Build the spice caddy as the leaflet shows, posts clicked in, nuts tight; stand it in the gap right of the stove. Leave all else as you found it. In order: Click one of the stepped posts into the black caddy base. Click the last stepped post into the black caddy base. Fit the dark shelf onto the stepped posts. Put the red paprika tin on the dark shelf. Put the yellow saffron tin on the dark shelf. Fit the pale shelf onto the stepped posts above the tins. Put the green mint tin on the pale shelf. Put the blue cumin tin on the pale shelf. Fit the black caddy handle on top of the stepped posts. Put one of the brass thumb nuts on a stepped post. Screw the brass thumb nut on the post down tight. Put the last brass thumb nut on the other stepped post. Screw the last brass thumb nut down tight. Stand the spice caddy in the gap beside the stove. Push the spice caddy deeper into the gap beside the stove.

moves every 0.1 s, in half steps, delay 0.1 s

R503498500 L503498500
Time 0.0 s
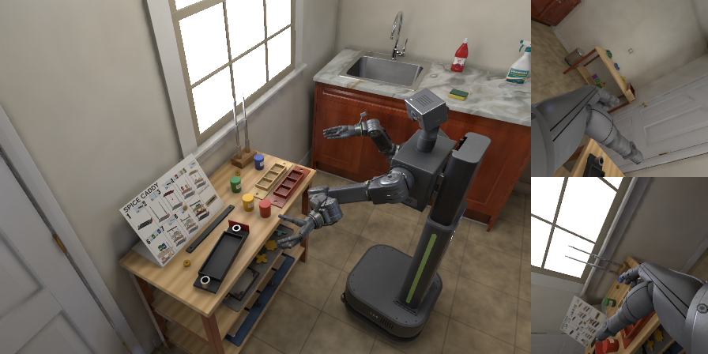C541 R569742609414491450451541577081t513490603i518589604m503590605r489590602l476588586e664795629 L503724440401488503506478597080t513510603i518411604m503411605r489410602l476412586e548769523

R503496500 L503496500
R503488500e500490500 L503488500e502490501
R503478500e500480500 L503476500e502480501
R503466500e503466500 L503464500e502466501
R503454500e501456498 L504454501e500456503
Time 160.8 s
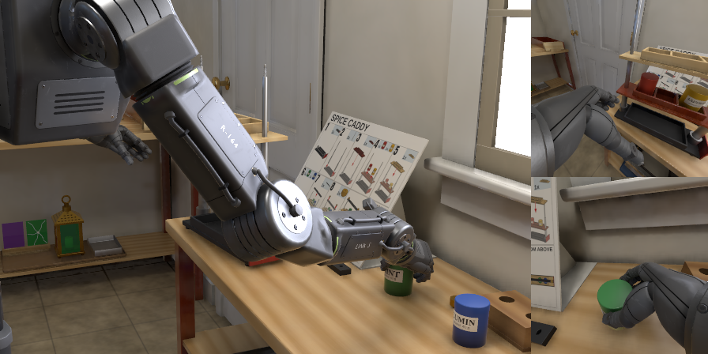C514 R561616550482571568597500526048t513508605i518569605m504569605r490566602l477564592e498566460 L427577608569571486481500402080t513511603i518411604m503410605r490409602l477414587e331504588

Rt499512499i500494500m500494499
Rt500519498i499491500m500493499r500498500
Rt501528495i499487498m500491498r500497499
Rt502531494i499485498m500490498
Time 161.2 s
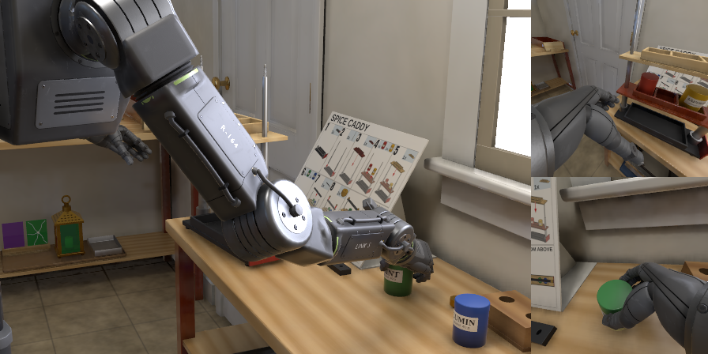C514 R561616550482571568597500526049t512507604i518568605m503569605r489566602l477564592e498566460 L427577608569571486481500402080t513511603i518411604m503410605r490409602l477414587e331504588

Rt502528494i499486498
Rt501525495i500488498m500491498
Rt501521497i500490499m500492499r501498500
R500496498t500516498i500492499m501493499r501499500
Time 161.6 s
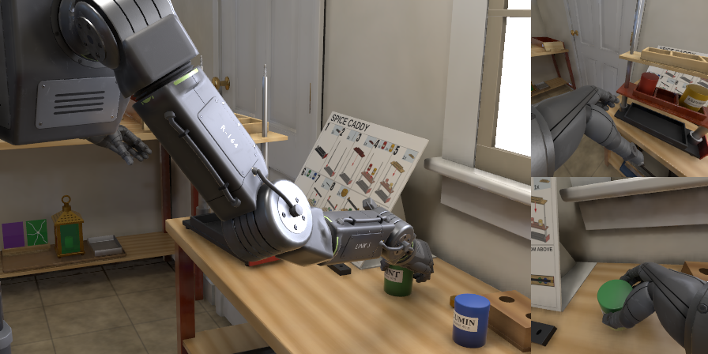C514 R561616550482571568597500526047t513509604i518568605m503569605r489565602l477564592e498566460 L427577608569571486481500402080t513511603i518411604m503410605r490409602l477414587e331504588

R500476498t500513499i499494499m501494499
R498454498t499510499i500495499m500495499r500499500
R488436502502494500500t499509500i500496500r499500500
R474430508502488500500t500512499i500495500
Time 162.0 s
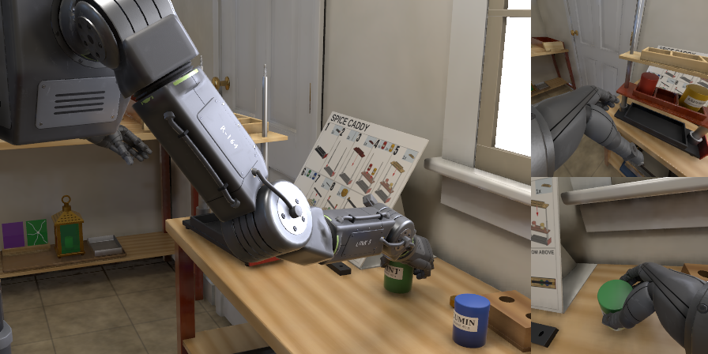C514 R561613550482571568597500526049t513508604i518568605m503569606r490566602l477564592e498566459 L428577608569571486481500402080t513511603i518411604m503410605r490409602l477414587e331504588

R460436518500480500500t501518498i499492500m501493499r500499500
R450442528500474500500t502525496i499488499m501491499r501497500e516490486
R438446542500466500500t502529494i499486498m501490498e522484498
R432442556502460500500t502526496i500487498e528480510
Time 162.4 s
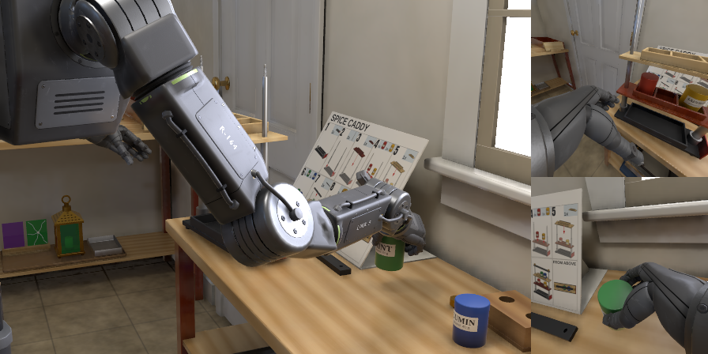C514 R556603552475571566594500534048t512508604i518568606m503569606r489566602l477564592e498566456 L427577608569571486481500402080t513511603i518411604m503410605r490409602l477414587e331504588

R430436570502454500500t502522497i500489499m500491498
R432428580502452500500t501518498i500491499m500492499
R438420588500452500500t501514499i500493500m500494499r500498500
R444414592500454500500t500512499i500495499
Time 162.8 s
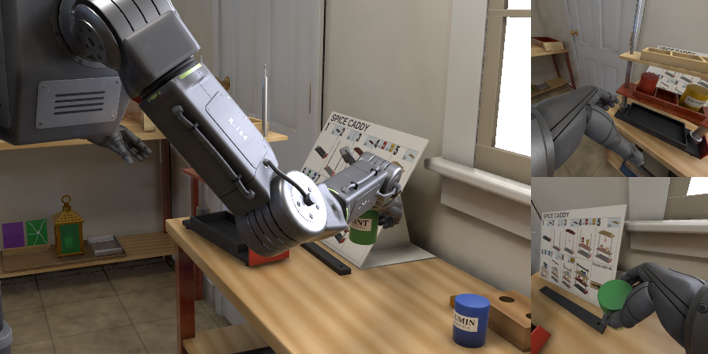C514 R544593563461571559583500556048t513508605i518568606m503569606r490565602l477564592e503562460 L428577608569571486481500402080t513511603i518411604m503410605r490409602l477414587e331504588

R450408592500458500500t500511499m500495499r500499500
R456402592502462500500t501515499i499494499m500494499
R460398592502466500500t501517498i499493499r500498500
R462396590500470500500t501518498i499492500m500493499
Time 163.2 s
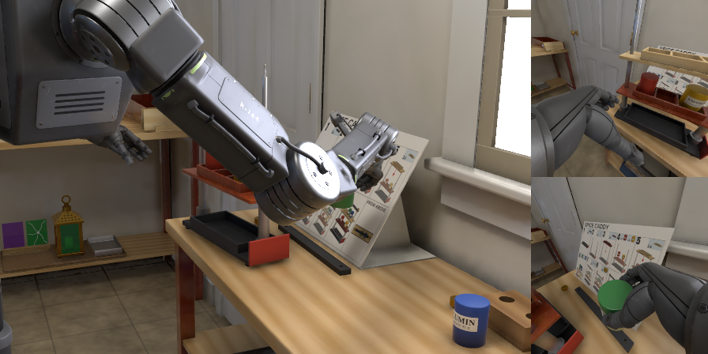C514 R534577580446571546565500576048t513508605i518568605m503569606r489565602l477564592e509552478 L428577608569571486481500402080t513511603i518411604m503410605r490409602l477414587e331504588

R466394590500476500500
R466394586500482500500r500498499
R466394584500486500500
R464392582500490500500
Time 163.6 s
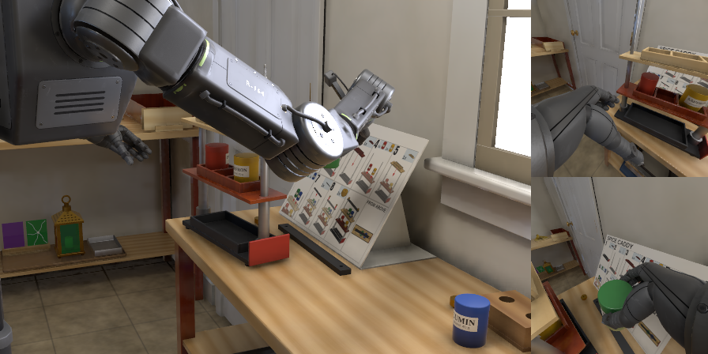C514 R528560595440571538554501584048t513508605i517568606m503569606r489565602l477564592e510540494 L428577608569571486481500402080t513511603i518411604m503410605r490409602l477414587e331504588

R462390580
R458390576502500500500e484412572
R450392572502508500500e490414556
R442396568502514498500e494416542
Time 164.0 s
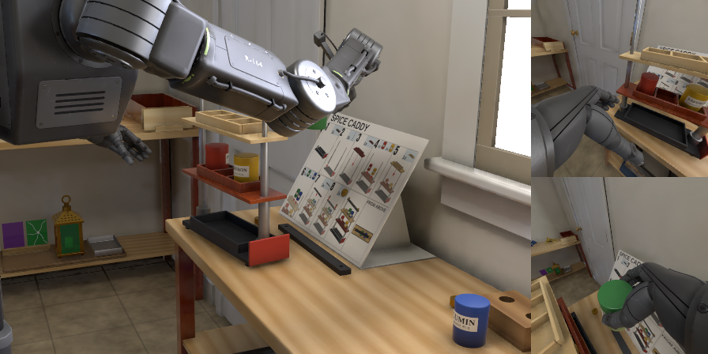C514 R523544607439570536551501586048t513508605i517568606m503569606r489565602l477564592e508529504 L427577608569571486481500402080t513511603i518411604m503410605r490409602l477414587e331504588

R432406558502520498500e500426526
R426420546502524500500e504436516
R424440532502526500500e506452506
R426458520500526502500t499518498i500492499m501493498r500499500e504464502
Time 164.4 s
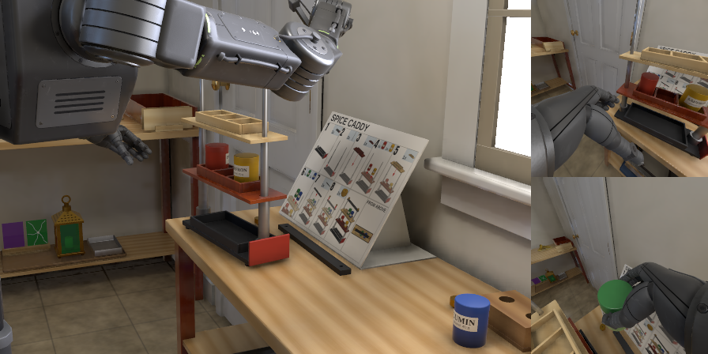C514 R512529619443571542559500581048t513508605i517568606m503569606r489565602l477564592e508517509 L427577608569571486481500402080t513511603i518411604m503410605r490409602l477414587e331504588

R428476508500524502500e504476502
R428488502500524502500
R418506494500524500500
R406520486500528500500e494508504
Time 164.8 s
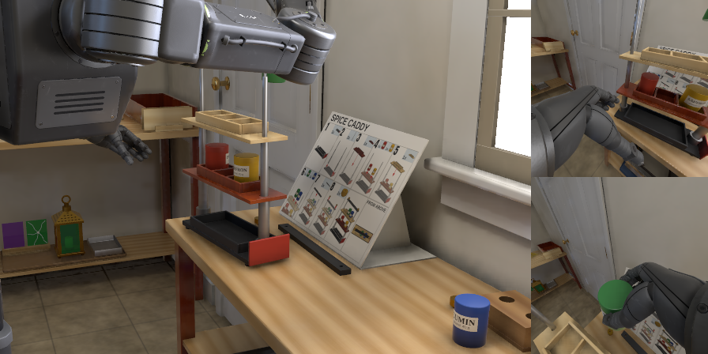C514 R499524622451571550572500570048t512508604i518568606m503569605r489565602l477564592e509512509 L428577608569571486481500402080t513511603i518411604m503410605r490409602l477414587e331504588

R404534480500528500500e494506504
R412544478502524502500e494504506
R430550478502518502500t501519498i500491499r500498500e496500504
R446552480500512502500e496498504
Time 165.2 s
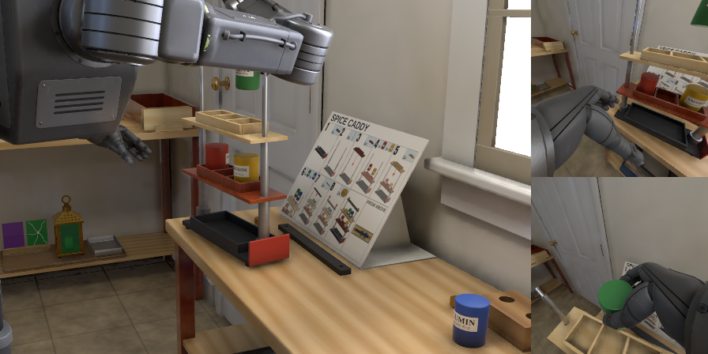C514 R486528620458571557580500559048t512508604i518568606m503569605r489565602l477564592e508513510 L427577608569571486481500402080t513511603i518411604m503410605r490409602l477414587e331504588

R462550484500508500500e496492506
R474546488500506500500e494500506
R484530492
R492516494t501518498i500492499
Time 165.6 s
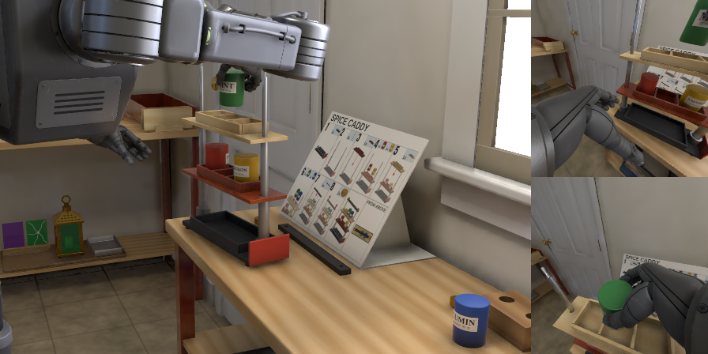C514 R478537618462570560584500554048t512508605i518568605m503569605r489565602l477564592e508513510 L428577608569571486481500402080t513511603i518411604m503410605r490409602l477414587e331504588

hold
hold
hold
hold
hold
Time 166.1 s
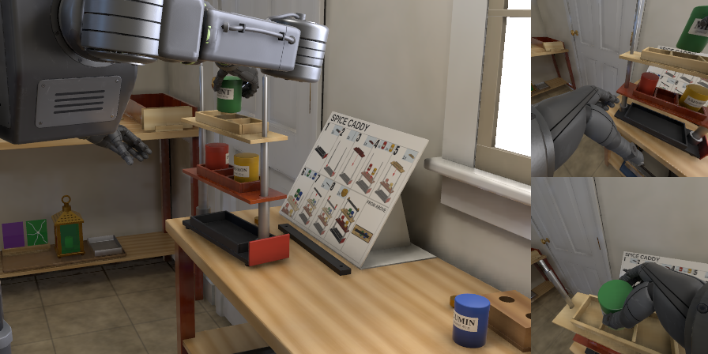C514 R477540618462570560584500554048t512508605i518568605m503569605r489565602l477564592e508513510 L427577608569571486481500402080t513511603i518411604m503410605r490409602l477414587e331504588

Rt502517498
hold
hold
hold
hold
Rt500518498
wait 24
R500510498492500496500
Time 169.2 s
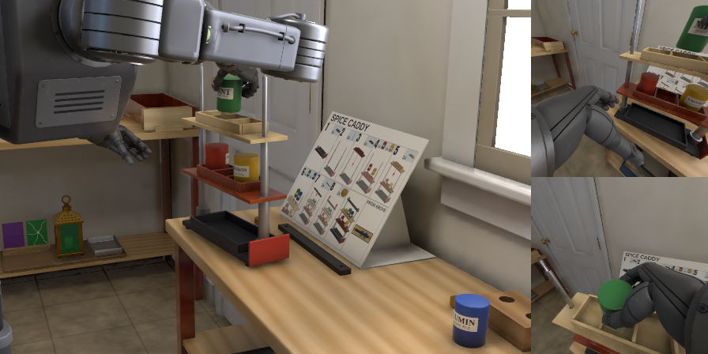C514 R477540618462570560584500554048t513508605i518568605m503569605r489565602l477564592e508513510 L427577608569571486481500402080t513511603i518411604m503410605r490409602l477414587e331504588

R500522498486500490500
R500534498486500492500
R500538498
R500534496
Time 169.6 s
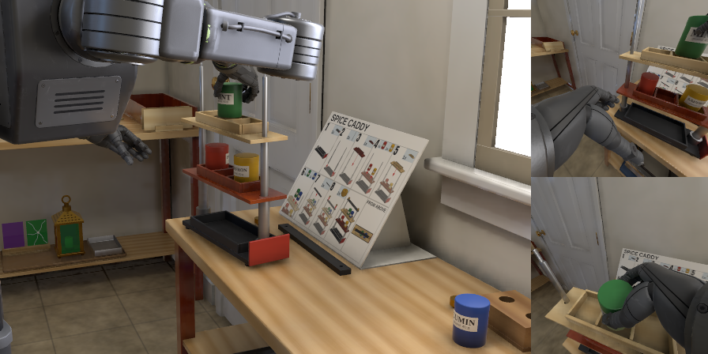C514 R478544618465575555584500554048t513508605i518568605m503569605r489565602l477564592e506513512 L427577608569571486481500402080t513511603i518411604m503410605r490409602l477414587e331504588

R500526496
R500516496
hold
hold
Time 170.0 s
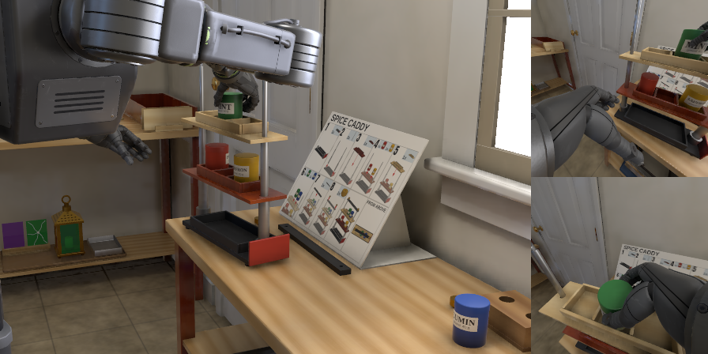C514 R478548618465576555584500554048t513508605i518568605m503569605r489565602l477564592e505516512 L428577608569571486481500402080t513511603i518411604m503410605r490409602l477414587e331504588

hold
hold
hold
hold
hold
Rt499518498r500497499
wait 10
Rt500516498i499493499m500494499r501498500
Rt500507500i500497500m500497500r500499500
Rt500499500i500501500m500501500r500501500
Rt500499500l500501500
Rt500499500i500502500m500502500r500502500l500502500
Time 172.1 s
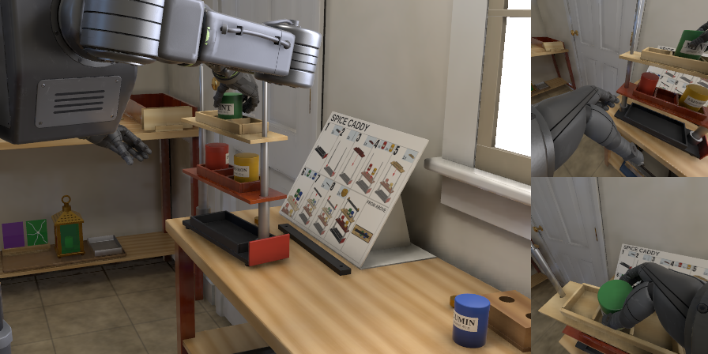C514 R478548618465576555584500554051t513506605i518569605m503570605r489565602l477564592e505516512 L427577608569571486481500402080t513511603i518411604m503410605r490409602l477414587e331504588

Rt500498500i500502500m500502500r500503500l500503500
Rt500497500i500504500m500504500r500504500l500505500
Rt500492500i500509500m500509500r500513500l500513498
Rt500492500i500510500m500510500r500514500l500514497
hold
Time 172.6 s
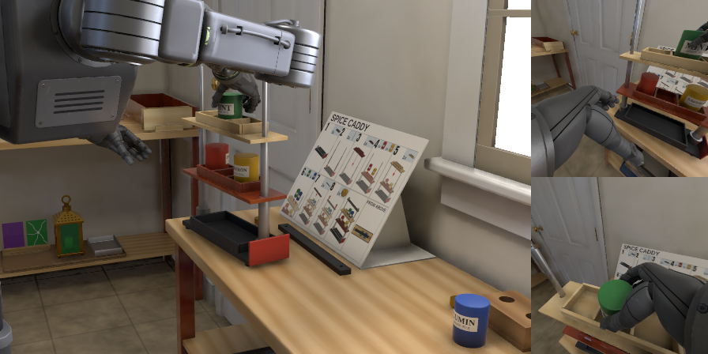C514 R478548618465576555584500554064t513500605i518576605m503577606r489575602l477574591e505516512 L427577608569571486481500402080t513511603i518411604m503410605r490409602l477414587e331504588

Rt500498500r501504500
Rl500502499
Rl500501500
Ri499500500
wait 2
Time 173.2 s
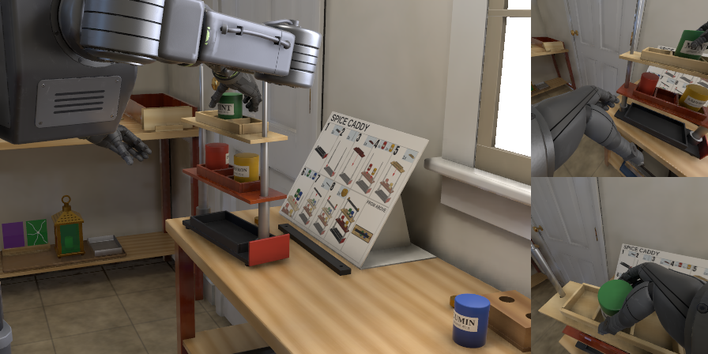C514 R478548618465576555584500554073t513496605i518581605m503582605r490582602l477582589e505516512 L427577608569571486481500402080t513511603i518411604m503410605r490409602l477414587e331504588

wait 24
R506478486
R512456474e522474486
R520432462e532462478
R526418454e538454470
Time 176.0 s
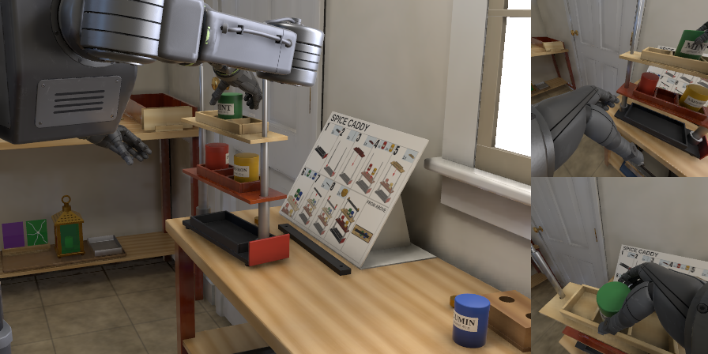C514 R478546616465576555584500554073t513496605i517581605m503582605r490582602l477582589e507515511 L427577608569571486481500402080t513511603i518411604m503410605r490409602l477414587e331504588

R532406448500502500500e540450464
R538400444502502500500e544450454
R546394436504502504500e546450446
R556394430504504506500
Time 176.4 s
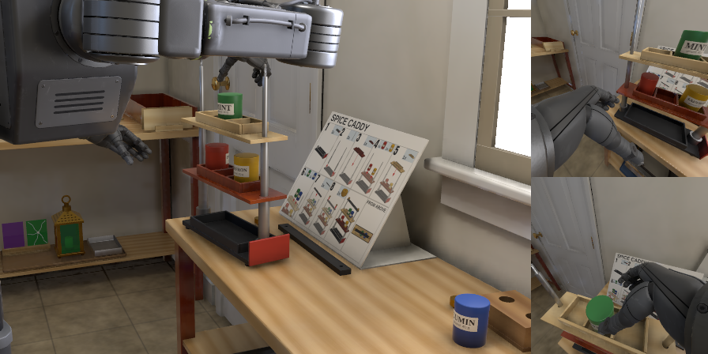C514 R483531609466576555585500553073t513496605i517581605m503582605r490582602l477582589e514507505 L427577608569571486481500402080t513511603i518411604m503410605r490409602l477414587e331504588

R568404424504504510500
R576422422506504512500
R578446428506504514500
R576470434506502516500e536504422
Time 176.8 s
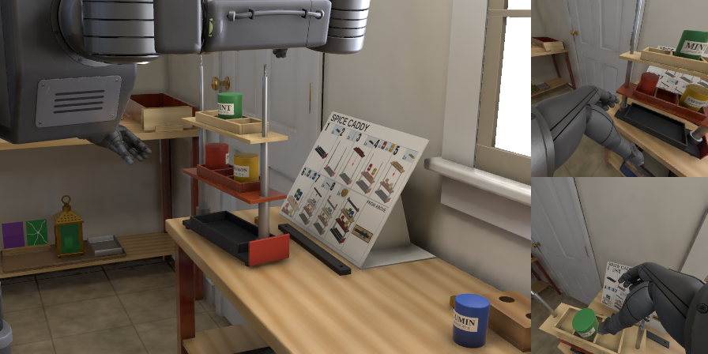C514 R494516598463573558586503551073t513496605i517581605m503582605r490582602l477582589e522501493 L427577608569571486481500402080t513511603i518411604m503410605r490409602l477414587e331504588

R572492440506502516500e532512424
R574508442506502518500
R582526434506504520500
R592544426506504522500
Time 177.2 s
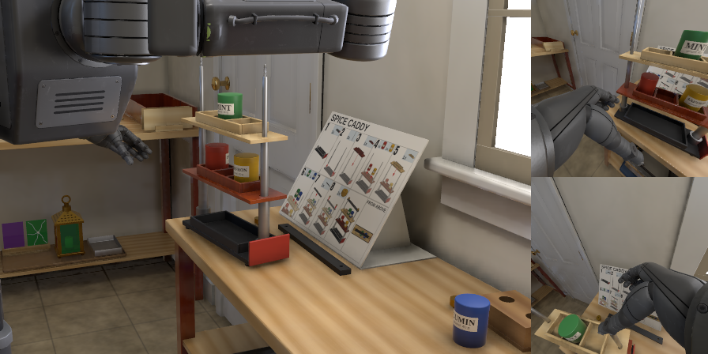C514 R506513588458567561586509550073t513496605i517581605m503582605r490582602l477582589e528502480 L428577608569571486481500402080t513511603i518411604m503410605r490409602l477414587e331504588

R598560420506506524500
R598570418506506524500e511544394
R596578416506506522500
R592582416504506520500
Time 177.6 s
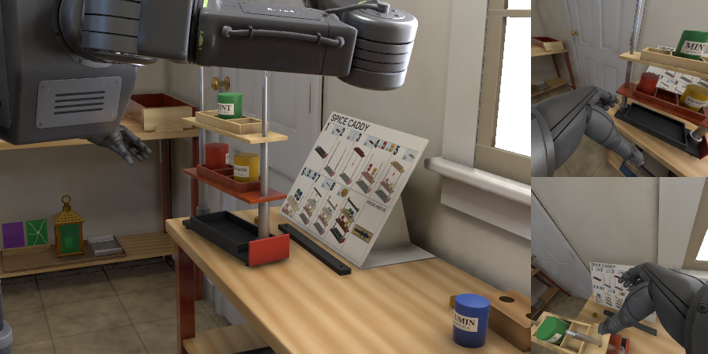C514 R522521576451559565586519548073t513496605i517581605m503582605r490582602l477582589e531510463 L428577608569571486481500402080t513511603i518411604m503410605r490409602l477414587e331504588

R586584416504508516500
R582586414504508514500
R580586412504510512500
R578586410502510510500
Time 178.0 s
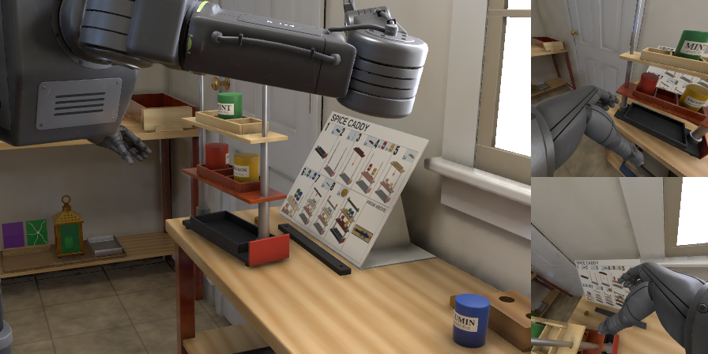C514 R537535563448552568585527545073t513496605i517581605m503582605r490582602l477582589e530517448 L428577608569571486481500402080t513511603i518411604m503410605r490409602l477414587e331505587

R576586408502512508500
R574586406502512504500e480514438
R570586404502514502500
R568584402502514500500
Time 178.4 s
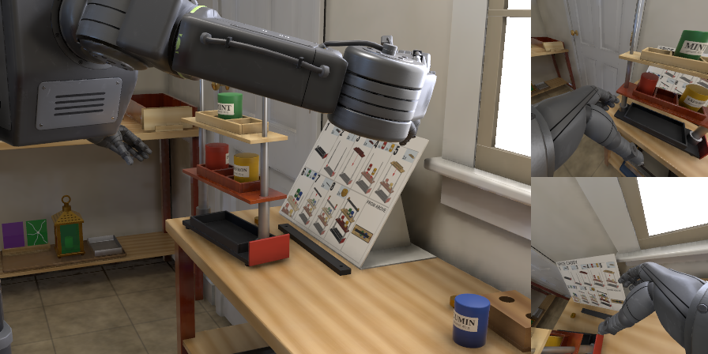C514 R550549548449548572586530540073t513496605i517581605m503582605r490582602l477582589e527521435 L428577607569571486481500402080t513511603i518411604m503410605r490409602l477414587e331505587

R566584400500516498500
R564582398500516494500
R560582396500518492500
R557580394500518488500
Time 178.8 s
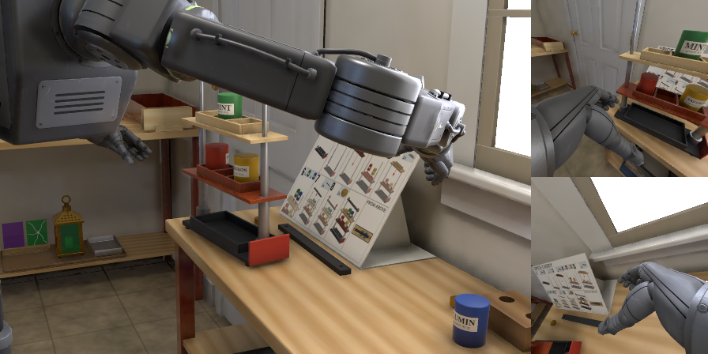C514 R563565530457548577590529532073t513496605i517581605m503582605r490582602l477582589e522524424 L428577607569571486481500402080t513511603i518411604m503410605r490409602l477414587e331504588

R555580392500520486500
R551578390502522482500
R547580388502524480500
R543580390502526478500
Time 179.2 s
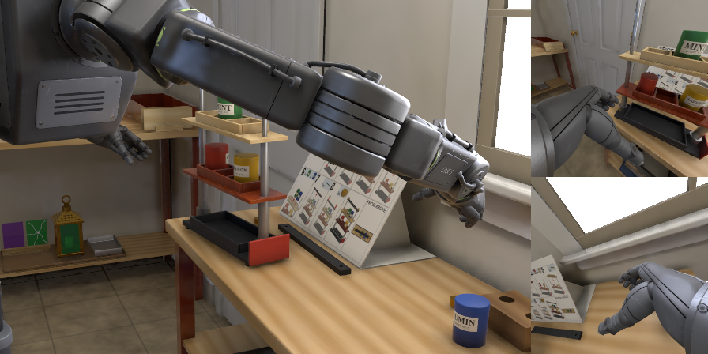C514 R571577515468549581595523524073t513496605i517581605m503582605r490582602l477582589e518527419 L428577607569571486481500402080t513511603i518411604m503410605r490409602l477414587e331504588

R537582394502526476500
R530584402502528474500
R520580420502526478500
R510572444502522482500
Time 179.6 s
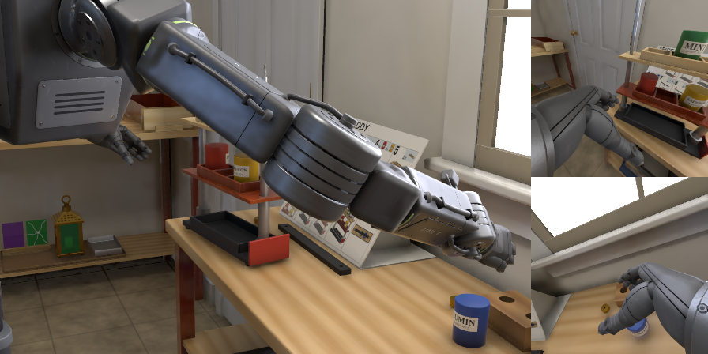C514 R579590499486551585599509510073t513496605i517581605m503582605r490582602l477582589e509538414 L428577607569571486481500402080t513511603i518411604m503410605r490409602l477414587e331504588

R502562472502514488500
R498552492502510492500
R498536502
hold
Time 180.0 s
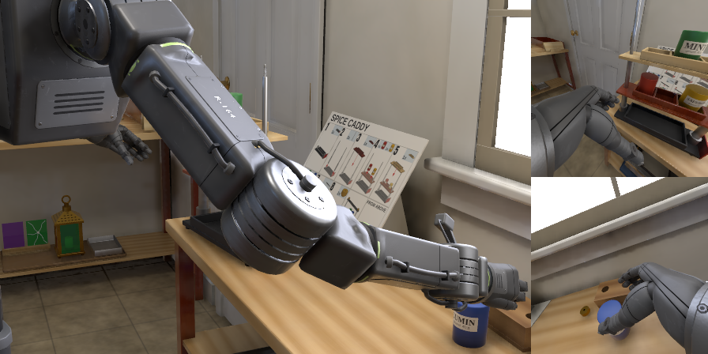C514 R581601492499550586600501501073t513496605i517581605m503582605r490582602l477582589e500551417 L428577607569571486481500402080t513511603i518411604m503410605r490409602l477414587e331504588

hold
hold
hold
hold
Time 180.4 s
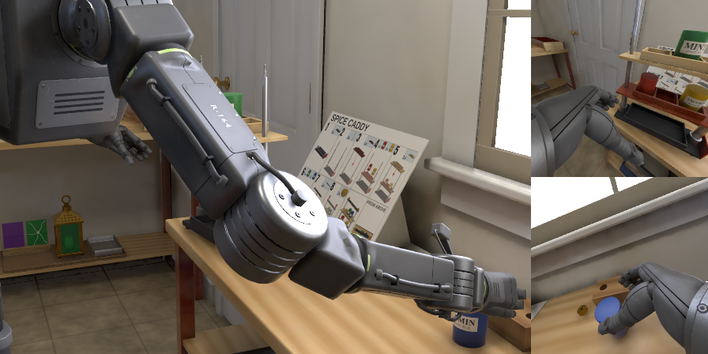C514 R581603492501550586600500499073t513496605i517581605m503582605r490582602l477582589e499554418 L428577607569571486481500402080t513511603i518411604m503410605r490409602l477414587e331504588

hold
R498498502
hold
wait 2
R500498498
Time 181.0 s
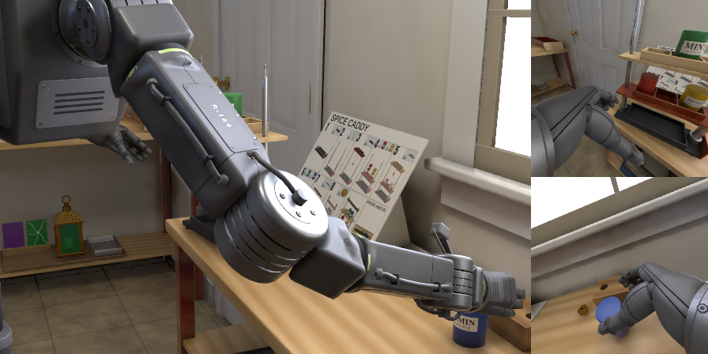C514 R581603493501550586600500499073t513496605i517581605m503582605r490582602l477582589e499554418 L428577607569571486481500402080t513511603i518411604m503410605r490409602l477414587e331504588

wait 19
R498514508
R500530518
R500544528500498498500
R500548530
